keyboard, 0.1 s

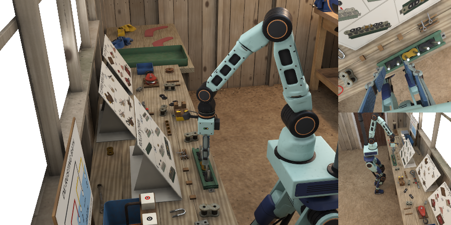R 117 897 1341, -1 100 0, 13 0 99, 58. Base. Camera 1007, -2 46 89, 100 3 0

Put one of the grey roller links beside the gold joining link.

> s25 q1
